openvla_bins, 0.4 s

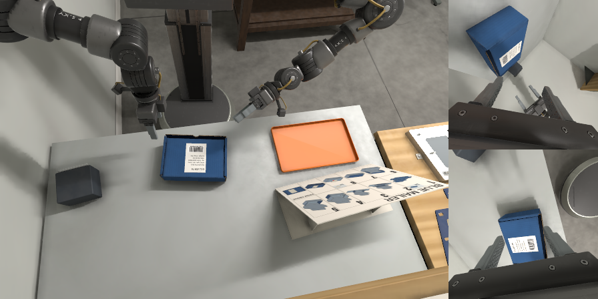R -218 -79 758, -4 54 84, -1 -84 54, 77. L 46 -107 802, -79 61 8, 3 16 -99, 77. Base. Camera 910, 4 -35 -94

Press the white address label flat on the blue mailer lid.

127 128 128 128 128 128 178 127 128 128 128 128 128 179 128 128 128
